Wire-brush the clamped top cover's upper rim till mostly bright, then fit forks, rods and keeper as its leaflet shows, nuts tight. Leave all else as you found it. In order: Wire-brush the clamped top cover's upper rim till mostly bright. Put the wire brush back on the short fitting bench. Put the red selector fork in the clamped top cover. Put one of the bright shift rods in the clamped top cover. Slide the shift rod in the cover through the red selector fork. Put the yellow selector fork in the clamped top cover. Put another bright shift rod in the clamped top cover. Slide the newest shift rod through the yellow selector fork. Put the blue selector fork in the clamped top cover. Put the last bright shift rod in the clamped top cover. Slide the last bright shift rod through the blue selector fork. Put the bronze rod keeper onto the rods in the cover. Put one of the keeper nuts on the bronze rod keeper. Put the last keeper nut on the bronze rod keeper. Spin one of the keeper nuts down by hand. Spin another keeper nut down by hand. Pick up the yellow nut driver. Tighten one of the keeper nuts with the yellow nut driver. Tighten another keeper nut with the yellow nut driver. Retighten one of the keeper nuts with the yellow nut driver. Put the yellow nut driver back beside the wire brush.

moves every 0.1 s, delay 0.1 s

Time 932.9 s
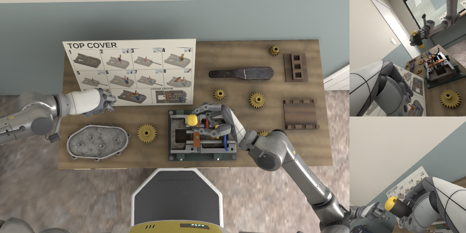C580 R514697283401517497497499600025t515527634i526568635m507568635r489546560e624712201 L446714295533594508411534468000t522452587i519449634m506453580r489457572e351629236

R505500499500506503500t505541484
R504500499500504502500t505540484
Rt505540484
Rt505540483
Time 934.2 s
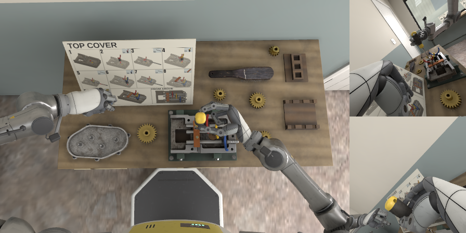C580 R519698284400506498498502600025t515527634i526568635m507568635r489546560e625711196 L446714296533594508411534468000t522452587i519449634m506453580r489457572e351629236

R499501499t505541483e493506498
Rt505541483
R501501499t505540484
R501501499t505540484
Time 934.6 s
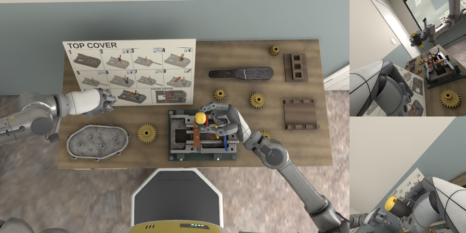C580 R519699284400505497497502600025t515527634i526568635m507568635r489546560e623713194 L446714295533594508411534468000t522452587i519449634m506453580r489457572e351629236

Rt505540484
Rt505541484
Rt505541484
Rt505540484
Rt505541483
Rt505541483
R500500499t502522494i498489496m499491496
Rt500499500i500499500m500499500
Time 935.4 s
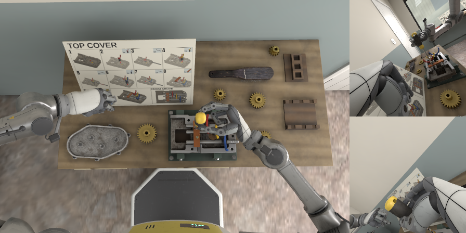C580 R519699284400505497497502600025t515527634i526568635m507568635r489546560e622714194 L446714295533594508411534468000t522452587i519449634m506453580r489457572e351629236

Ri500501500m500501500
R501500499
Rt500501500i500501500m500501500
Rt500500499i500501500m500501500
Rt500497500i500505500m500505500
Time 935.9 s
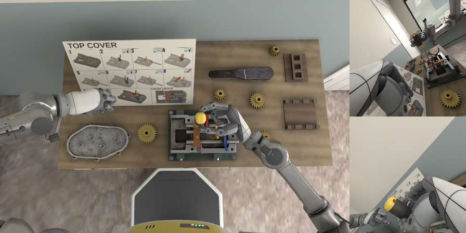C580 R519699284400505497497502600030t514524634i526570635m507570635r489546560e622714194 L446714295533594508411534468000t522452587i519449634m506453580r489457572e351629236

Rt499495500i500509500m500509500r500498505
Rt499493500i500511500m500511500r500499506
Rt499493500i500511500m500511500r500499506
Rt499492500i500511500m499511500r500499506
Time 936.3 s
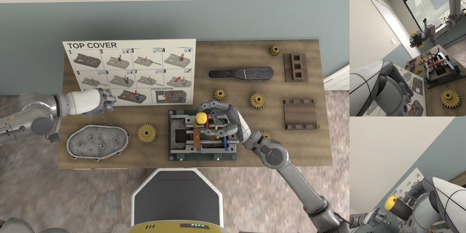C580 R519699284400505497497502600046t513519634i526581635m507581635r489545565e622714194 L446714295533594508411534468000t522452587i519449634m506453580r489457572e351629236

Rt499492500i500509500m499509500
Rr500499503
Rm500503500
Rr500500501
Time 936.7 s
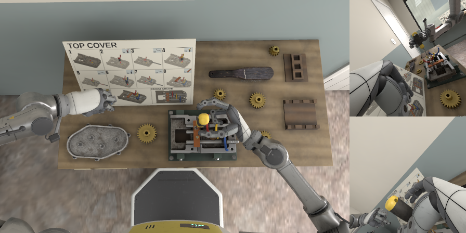C580 R519699284400505497497502600065t512510634i526591635m507591635r489543571e622714194 L446714295533594508411534468000t522452587i519449634m506453580r489457572e351629236

hold
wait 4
R500491499
R500478499
R501467499498498501500
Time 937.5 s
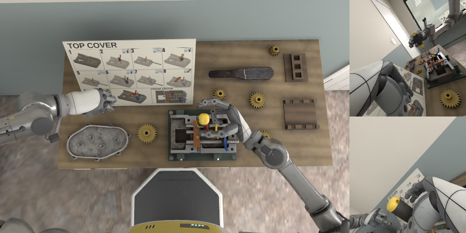C580 R519697284400505497497502600065t512510634i526591635m507592635r489544571e623713195 L446714295533594508411534468000t522452587i519449634m506453580r489457572e351629236

R501463500496495502500
R500470501491489504500
R499484502484481507500
R499495502479476509500
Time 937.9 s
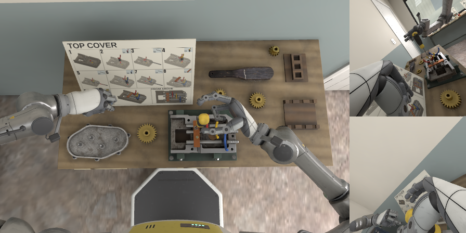C580 R519684284401500486486512598066t512510634i526591635m507592635r489544571e634702208 L446714295533594508411534468000t522452587i519449634m506453580r489457572e351629236

R498498502477474507500
R498499502477474502500
R499499503477475497500
R499498502477476492500e506470553
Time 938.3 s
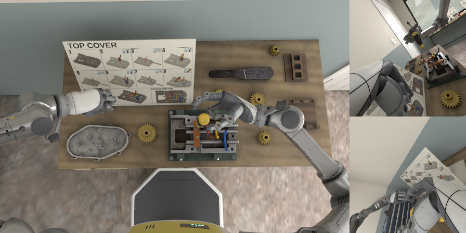C580 R519683284413483454451540578066t512510634i526591635m507592635r489544571e630704220 L446714295533594508411534468000t522452587i519449634m506453580r489457572e351629236

R498498502477477487500
R499497501478479482500
R499497501480482478500
R499497500482484474500
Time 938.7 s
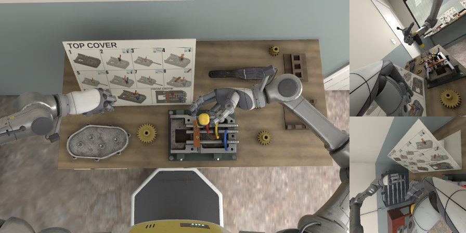C580 R519682284427479435443571541066t512510634i526591635m507592635r489544571e631690242 L446714295533594508411534468000t522452587i519449634m506453580r489457572e351629236

R499497500485487471500
R499496500488490469500
R499495500490493467500
R499495499493495465500
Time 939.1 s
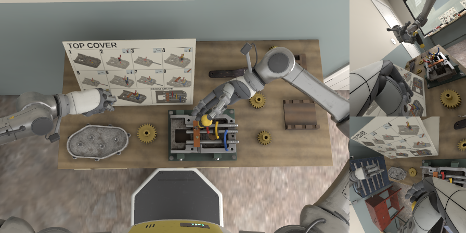C580 R518681284433492426472595515066t512510634i526591635m507593635r489544571e629672261 L446714296533594508411534468000t522452587i519449634m506453580r489457572e351629236

R501495498495498464500
R502494497498501464500m497496500e480451532
R503493496500503464500
R504493495503506464500m494493499
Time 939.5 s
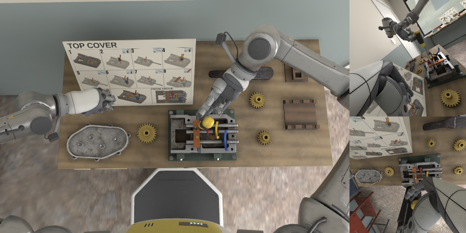C580 R517681285435515425515599508068t512510634i526591635m511596636r489544571e621654275 L445714296533594508411534468000t522452587i519449634m506453580r489457572e351629236

R505494494505508463500m492492499
R506493494507510464500i499501500m491493499
R504493493508511465500m492496499
R503493492510512466500m492499499
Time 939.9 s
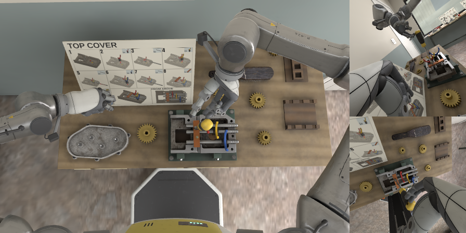C580 R517680286444554437564576509063t512510634i526591635m510587635r489544571e612636284 L446714296533594508411534468000t522452587i519449634m506453580r489457572e351629236

R499494493513514468500m498503500
R496495496515515471500m502504501e458455514
R495496497517515472500e455449510
R496497496518515474500m502502501e450449506
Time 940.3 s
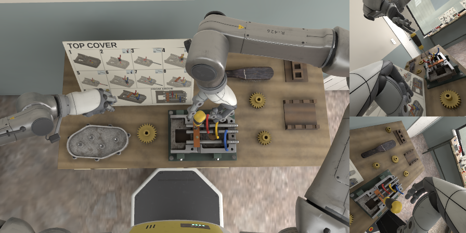C580 R518679284464584460592540503065t512510634i525592635m505590635r489544571e597620291 L446714295533594508411534469000t522452587i519449634m506453580r489457572e351629236

R497498495519516475500m501501500e448455503
R498506494520515478500e448471504
R498519494518514481500e450492507
R499528496513510486500
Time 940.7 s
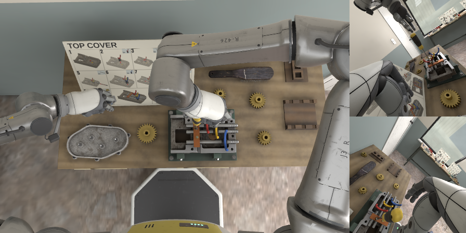C580 R517680284488598487599511490066t512510634i525592635m507592635r489544571e576601293 L446714295533594508411534469000t522452587i519449634m506453580r489457572e351629236

R500530499506505493500
R501522500502501498500
R502510499
hold
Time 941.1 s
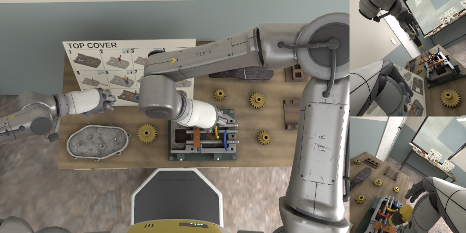C580 R517692284500600500598500481066t512510634i525592635m507592635r489544571e565606296 L446714296533594508411534468000t522452587i519449634m506453580r489457572e351629236

hold
hold
R500500499499493500500t501503500i500496500m500497500
R499501500499487499500t501505500i500495500m500495500
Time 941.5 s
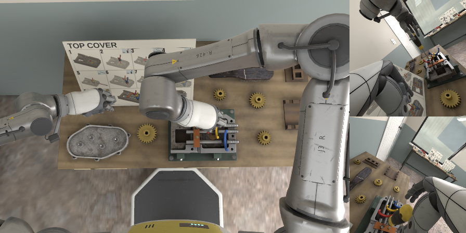C580 R517692284500600500598500482066t512510634i525592635m507592635r489544571e565606296 L446714295533594508411534468000t522452587i519449634m506453580r489457572e351629236

R498501500499483499500i500495500m500495500
R498501500499481499500t501504500i500495500m500495500e487489497
R498501499499481499500t501504500e485482495
R498501499499482499500t500505500
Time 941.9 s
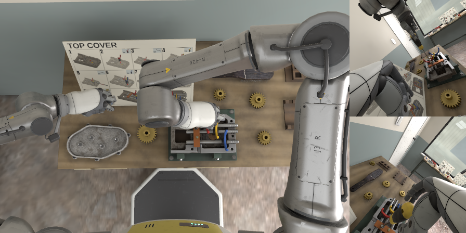C580 R516692284502600498600498504055t513515634i525586635m507586635r489544571e561604296 L446714296533594508411534468000t522452587i519449634m506453580r489457572e351629236

R499501500499482499500t501517498i500492499m500492498r500500498
R499502501499481499500t500501500i501500500m500499500r500499500
R499501501499483499500i500502500r500500501
R499501499499485500500
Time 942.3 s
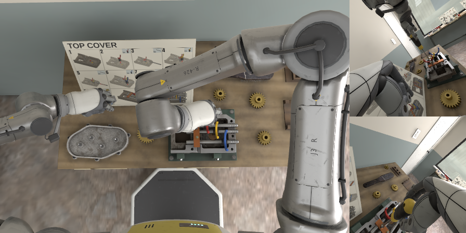C580 R515693285504600497594497534041t514524634i526581635m507581635r489543571e557600295 L446714295533594508411534468000t522452587i519449634m506453580r489457572e351629236

R499500499500491500500
hold
R501499499t500499500
hold
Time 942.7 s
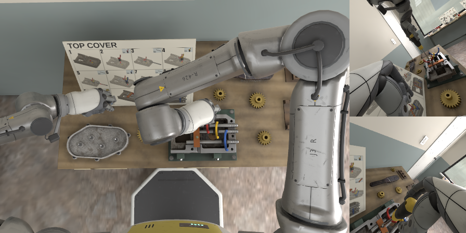C580 R514694285505600497590497544049t513519634i525584635m507583635r489544572e556600294 L446714295533594508411534469000t522452587i519449634m506453580r489457572e351629236

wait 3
R502499499
Re500498499
hold
hold
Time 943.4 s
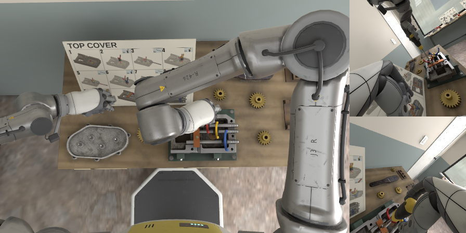C580 R515694285505600497590497543049t513518634i525584635m507583635r489544572e557599294 L446714295533594508411534468000t522452587i519449634m506453580r489457572e351629236

R501500498
Rt501504500i500497500m500497500
Rt501505500i500496500m500495500
Ri500495500m500495500
Rt501504500i500496500m500495500
Rt501504500i500496500m500495500
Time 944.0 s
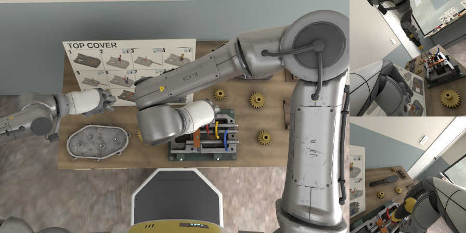C580 R515694285505600497590497543041t514522634i525580635m507579635r489544572e556599294 L446714295533594508411534469000t522452587i519449634m506453580r489457572e351629236

Ri500496500m500495500
Rt501503500i500496500m500495500
Rt501504500i500496500m500495500
Ri500496500m500495500
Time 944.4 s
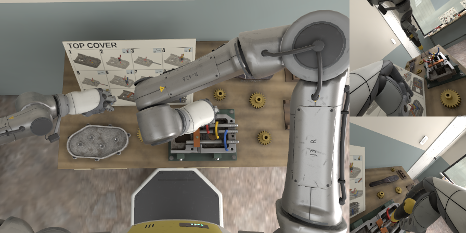C580 R515694285505600497590497543031t515526634i525575635m507573635r489544572e556599294 L446714295533594508411534469000t522452587i519449634m506453580r489457572e351629236

Rt501504500i500496500m500495500
Rt499500500i500501500m500499500
Rt501516496i499494498m500493497r500500498
Rt503531489i498486496m499486493r500500497
Rt505541482i498480493m499480490r500500497
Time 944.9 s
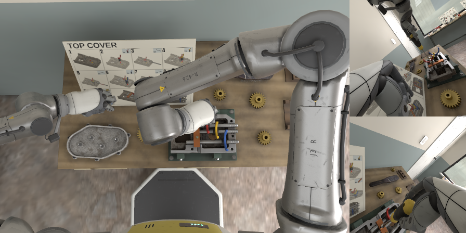C580 R515694285505600497590497543027t515527634i525572635m507570636r489544572e556599294 L446714295533594508411534469000t522452587i519449634m506453580r489457572e351629236

Rt504538483m499482491r500500497
Rt504538483i497477492m500483492r500500497
Rt504537484i496476492r500500497
Rt504537483m500485493r500500497
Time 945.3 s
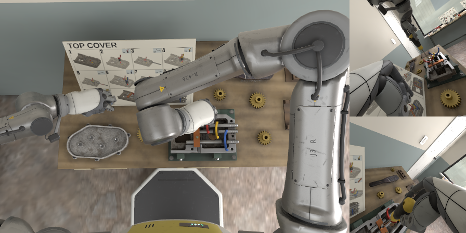C580 R515694285505600497590497543020t516533633i527573635m505565634r489544567e556599294 L446714295533594508411534469000t522452587i519449634m506453580r489457572e351629236

Rt504537483m500485493r500501497
R503499497501500501500t504537483i495476491r500501497
R506500494502500503500t504537483r500501497
R507500492504500504500t504537483
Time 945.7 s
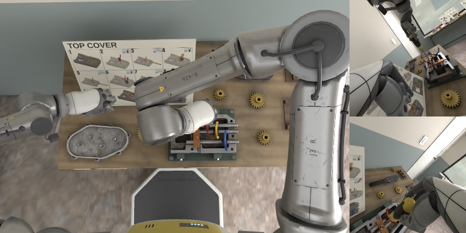C580 R515694284505600498590496543019t516533633i528573636m506564634r489545563e556599294 L446714295533594508411534468000t522452587i519449634m506453580r489457572e351629236

R508501491504499504500t504537483i495475491m500486493r500501498
R506501493503503503500t504537483
R502501496501511502500t504537483r500501499
R500501499500516501500t504537484
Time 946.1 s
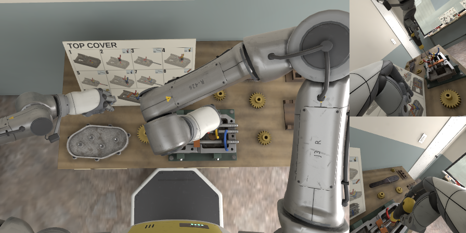C580 R517694282501600502590498543020t516533633i527573635m506564634r489546561e558598294 L446714295533594508411534469000t522452587i519449634m506453580r489457572e351629236

R500501499500518500500t504537484r500501500
R500501499500519500500t504537483
R500501499500519500500t504537483m500486494
R500501499500519501500t504537483
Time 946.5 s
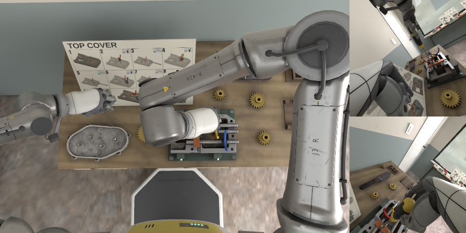C580 R517694282501600503597499522020t516532633i527572635m506565634r489547560e558601295 L446714296533594508411534468000t522452587i519449634m506453580r489457572e351629236

R500501499500519501500t504537483
R500501500500519501500t504537483
R500502500500519500500t504537483
R500501500500519500500t504537483
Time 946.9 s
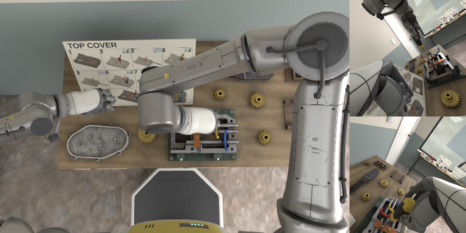C580 R517694282501600503600499493020t516532633i528572635m506564634r489547560e560603296 L446714295533594508411534469000t522452587i519449634m506453580r489457572e351629236

R500501500500519501500t503537483i494475490
R500501500500520501500t503537483
R500501501500520501500t503537483
R500501501500520501500t503537483m500487494
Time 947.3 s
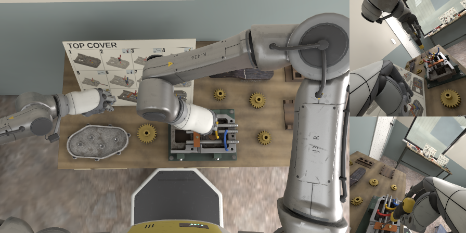C580 R516694282502600503595499468020t516532633i527572635m506564634r489547560e562606296 L446714295533594508411534468000t522452587i519449634m506453580r489457572e351629236

R500501500500520501500t503537483
R501502500500516500500t503537483
R501501500500509500500t503537483
Rt503537483
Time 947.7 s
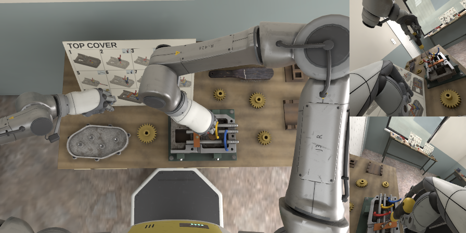C580 R516694282503600502586499448020t516532633i527572635m506564634r489547560e565608297 L446714295533594508411534469000t522452587i519449634m506453580r489457572e351629236

Rt503537483i495474490
Rt503537483
R501502500500505501500t503537483
R501502500500509501500t503537483
R501501500500512501500t503537483
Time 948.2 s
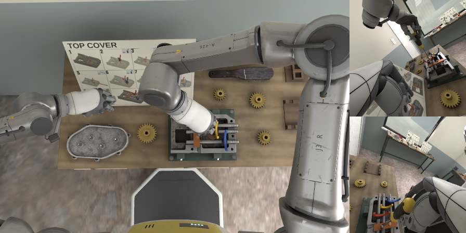C580 R516694282503600502583499445020t516532633i527572635m506564634r489547560e566608297 L446714295533594508411534469000t522452587i519449634m506453580r489457572e351629236

R501501500500513500500t503537483
R501502501501514500500t503537483
R501502500501514500500t503537483
R501502500500511501500t503537483
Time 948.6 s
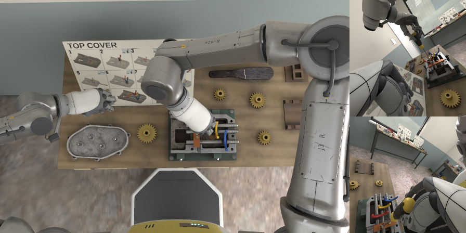C580 R516694283503600501574499433020t516532633i526573635m506564634r489547560e568609297 L446714295533594508411534469000t522452587i519449634m506453580r489457572e351629236

Rt503537483
Rt503537483m500488494
Rt503537483
Rt503537483
R501501500501505500500t503537484
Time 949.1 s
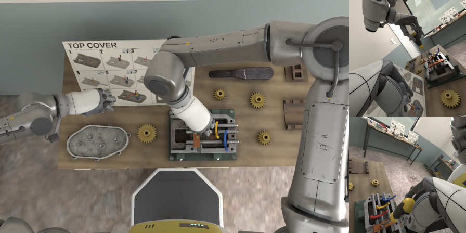C580 R516694283503600501569499428020t516532633i526573635m506565634r489547560e570610297 L446714295533594508411534469000t522452587i519449634m506453580r489457572e351629236

R501502500501509500500t503537484m500488495
R501502501500513500500t503537483
R501502501500514501500t503537483
R501502501500514501500t503537483
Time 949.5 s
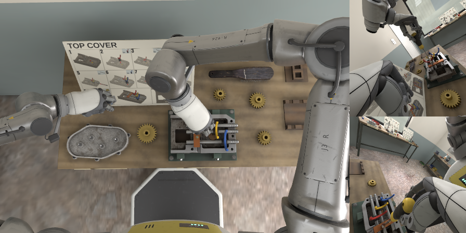C580 R516694283504600501561498421020t516532633i527573635m507565634r489547560e571610297 L446714295533594508411534469000t522452587i519449634m506453580r489457572e351629236

R501502501500514500500t503537483
R501502501500511500500t503537483i495473489
R501502500501507501500t503537483
R502502500t503537483
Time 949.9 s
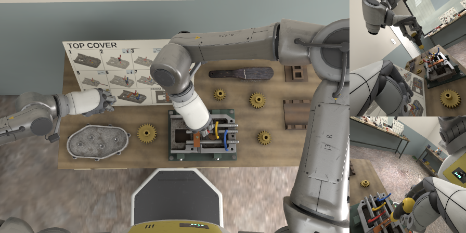C580 R516694283503600500551498414020t516532633i526573635m507565634r489547560e574611297 L446714295533594508411534469000t522452587i519449634m506453580r489457572e351629236

Rt503537483
R501501500500503500500t502536483m500494497
R501501500500499500500t502536483
R502502499500493500500t502536484
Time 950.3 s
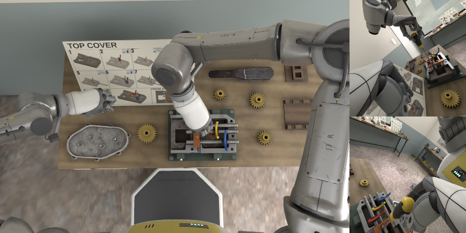C580 R515694283503600501549499413018t516533633i523573635m507561633r489547560e575611296 L446714295533594508411534468000t522452587i519449634m506453580r489457572e351629236

R502502499500489500500t502536484
R502502499500488500500t501535484
R501502499500490500500t501535484m500494498
Rt501535484
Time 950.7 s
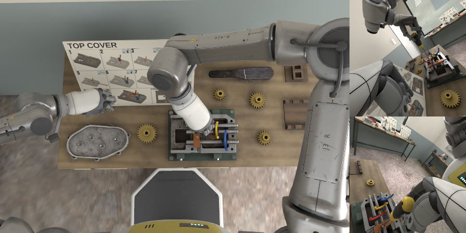C580 R516694283503600501560499420017t516534633i523573635m507561633r489547560e572611297 L446714295533594508411534469000t522452587i519449634m506453580r489457572e351629236

Rt501535484
Rt501535484
Rt501535484m500495498
R501500499t500519494i500485496m500497499
R501501499t500499500i500499500m500499500
Ri499500500m500501500
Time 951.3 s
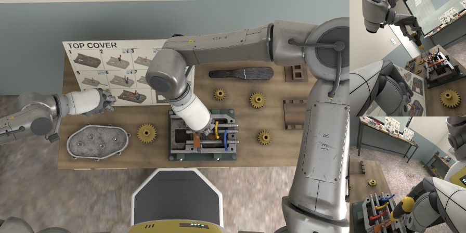C580 R516694283503600501564499423018t516533633i523574635m507561634r489547560e571611297 L446714295533594508411534469000t522452587i519449634m506453580r489457572e351629236

Ri499501500
Rt500501500m500502500
Rt500499500i500501500m500502500
Rt499495500i500505500m500506501
